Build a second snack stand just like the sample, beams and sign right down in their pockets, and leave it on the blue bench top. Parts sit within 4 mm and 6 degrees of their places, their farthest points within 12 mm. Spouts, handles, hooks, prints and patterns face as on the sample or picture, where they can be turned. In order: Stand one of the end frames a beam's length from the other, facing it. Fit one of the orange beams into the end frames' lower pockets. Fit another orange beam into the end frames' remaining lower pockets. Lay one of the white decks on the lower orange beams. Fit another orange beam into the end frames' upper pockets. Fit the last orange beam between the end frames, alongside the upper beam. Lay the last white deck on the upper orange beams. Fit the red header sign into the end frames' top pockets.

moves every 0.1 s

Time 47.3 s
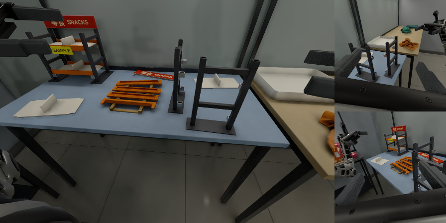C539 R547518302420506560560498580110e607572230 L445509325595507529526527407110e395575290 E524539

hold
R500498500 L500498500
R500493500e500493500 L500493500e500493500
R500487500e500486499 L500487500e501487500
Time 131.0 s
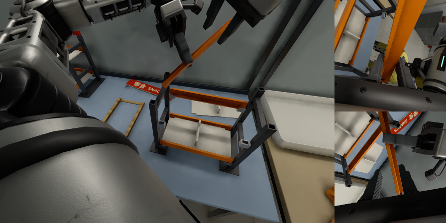C548 R520527334492584554434455560034e574503256 L510546334536560428492426434026e426524343 E545549

L506497498
hold
L500499500
hold
R500501500
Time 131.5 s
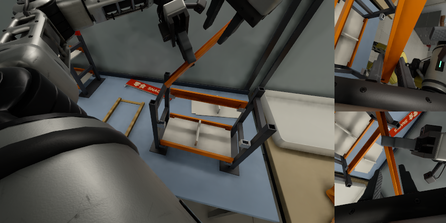C548 R520527334492584554434455560034e575503256 L511545334536559428491425434026e427524343 E545549

R499505502
R499510504
R498516508
R498520511
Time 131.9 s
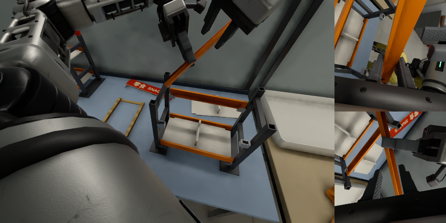C548 R520531336492584554434455560034e574505257 L511545334536559428491426434026e427524343 E545549

R497521512
R498519511
R499514508
R499508504 L500500500
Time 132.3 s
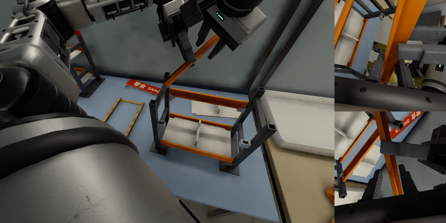C548 R519539340492584554434455560034e573509260 L511545334536559428491426434026e427524343 E545549

R499503502
R500501501
hold
R500500500500500499466
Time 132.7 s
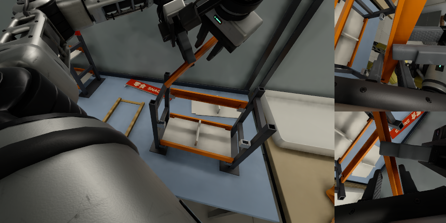C548 R519540341492584554434455560034e572509260 L511545334536559428491426434026e427524343 E545549

hold
hold
hold
L500500500499500500520
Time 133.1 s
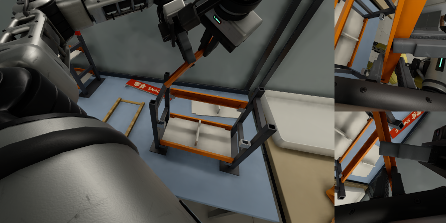C548 R519540341493584554434455560007e572509260 L511545334536559428491426434026e427524343 E545549

hold
hold
L500500500
L500499501
L498496504
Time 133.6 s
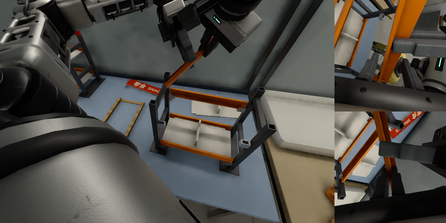C548 R519540341493584554433456560007e572509260 L511545334536559428491425435046e427524343 E545549

R501499499500501501500 L495493509
R504500496499502502500 L488489515500498500500
R507501492497503504500 L481487520500494500500
R510502484494505507500 L472489521500490500500
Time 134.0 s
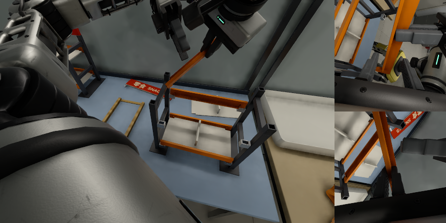C548 R520540339491585552437455563007e574509259 L506541340539559429493425434046e425524342 E545549

R510502477492507510500 L465493520500486500500
R505503472491510511500 L461497518500483500500
R497505470491512511500 L459500516500482500500
R488511470490513511500 L457501515500481501500
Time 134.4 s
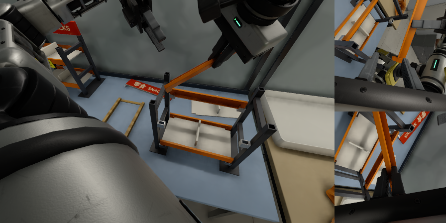C548 R522542328484589543454455576007e581512255 L490539348555558441509425435046e410527332 E545549

R483515471490513510500 L458501515500481501500
R483518473490514509500 L463501514500483500500e477511473
R484521474490514508500 L468502512500486500500e483512478
R487523476490515507500 L478502509500490500500e489506486
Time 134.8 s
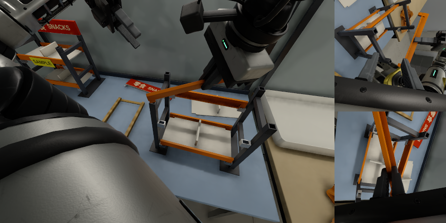C548 R515549316480592533477462590007e583515255 L473539354568559457526425439046e399531321 E545549

R489524477489515506500 L487501505500494500500e494501492
R492525477489515506500 L494500502e498501497
R495525478489515505500
R501524480488515503500
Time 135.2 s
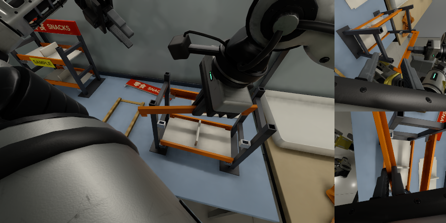C548 R512560306478595523502477597007e584520255 L470540356571559461529425441046e397532318 E545549

R505523482488515502500
R510521485488514502500
R513517489489512502500
R512511494492508502500
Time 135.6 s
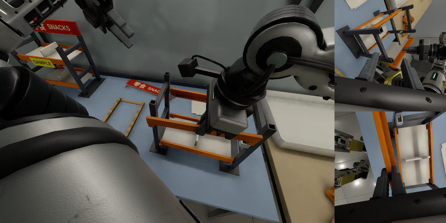C548 R516570299479597510522495597007e586524253 L470540356571559460529425441046e397532319 E545549

R509507496495505501500
R505503498497503500500
hold
hold
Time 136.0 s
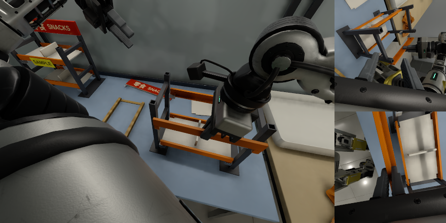C548 R518572298479597506527500596007e588526252 L470540356571559460529425441046e397532318 E545549

hold
hold
R501501503
R502502507
R503505513
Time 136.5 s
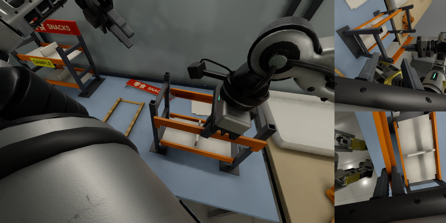C548 R519572300479597506527500596007e587526252 L470540356571559460529425441046e397532319 E545549

R504507518501499500500
R504510519
R504512517
R503513512
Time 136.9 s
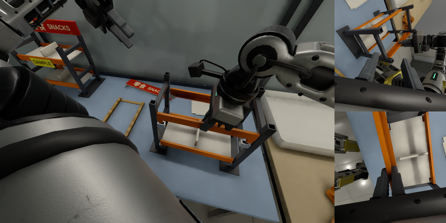C548 R520577308478597506526500596007e585528255 L470540356571559460529425441046e397532318 E545549

R502513507
R501512503
R501512501
R501512500500500500500
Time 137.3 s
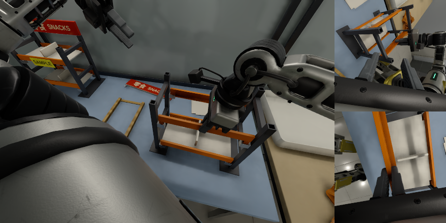C548 R521582309478597507527499596007e584531255 L470540356571559460529425440046e397532319 E545549

R500511501
R500509501
R500506500
hold
hold
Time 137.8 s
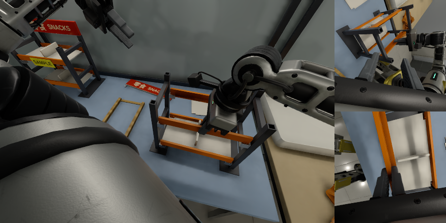C548 R521584309478597507527499596007e584532255 L470540356571559460529425440046e397532319 E545549

R500502500 L505504503500498502500
R500500500500500500521 L511509505501497504500
L521516508502495506500
R501498500 L530523511503492508500
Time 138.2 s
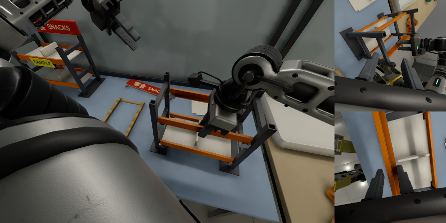C548 R521584309478597507527499596028e584532255 L475544358569563465536428441046e398531320 E545549

R502492500 L537529512503490511500
R503484499 L541533512504489512495
R507474495499502500500 L543534512504489512500
R512467490499504500500 L543534510504488512500
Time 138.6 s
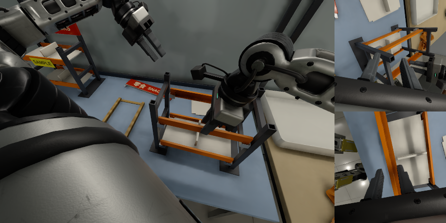C548 R522577308478597506528500596028e586529254 L492557363561576478556439445041e405529328 E545549

R519467483498508501500 L543534509504488512500
R525471475497513501500 L543535508504489512500
R532479469497516501500 L544535507504489512500
R536486465496518501500 L544534507504488512500e544496525
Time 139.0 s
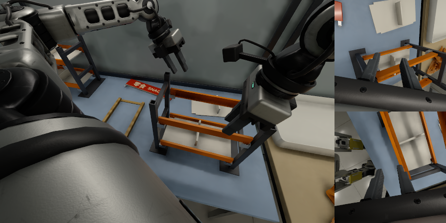C548 R533565298478597508544503590028e595523244 L511573366549587492575453452041e419527339 E545549

R539492464495519502500 L543533508504488512500e549495524
R540495464496519502500 L543533508504489512500e553498521
R541498464495519501500 L542535507503489512500e557501517
R541499465495519501500 L542535507503489511500e560502512
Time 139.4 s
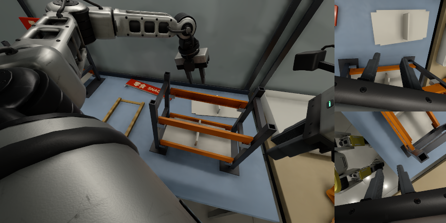C548 R550562283478597508568510573028e607523223 L529587369533594503588470464041e442526348 E545549

R542501466495518501500 L541535506503489511500
R542503466495518502500 L540536505503489511500
R539505470495517501500 L539537504504490511500
R534506474495515501500 L537538503504490510500
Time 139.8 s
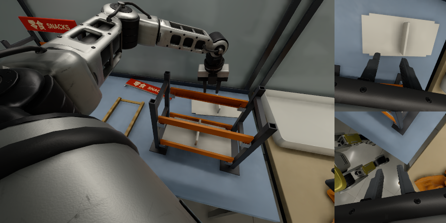C548 R568562269478597507584515551028e611524201 L547602372516598511596487477041e470530349 E545549

R526505482497511501500 L532536502503491509500
R517504489498507500500 L527532501502492508500
R508502495499504500500 L519522500502494506500
L511514500501496503500
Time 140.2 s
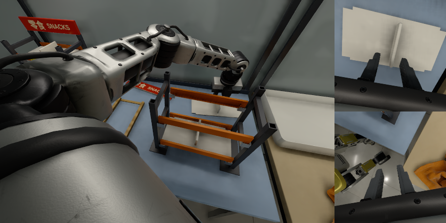C548 R576564263478597507590518540028e611526192 L558616372503599515599499488041e492538341 E545549

R500500500 L504506501501498501500
L501502500
hold
hold
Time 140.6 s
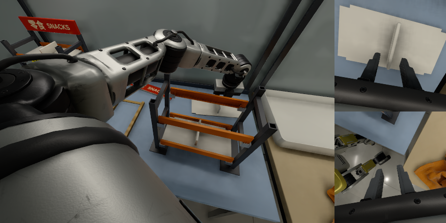C548 R576564263478597507590518540028e611526192 L560618372501599516599500490041e495540340 E545549

L500502501
L500506501
L501512501
L501517502
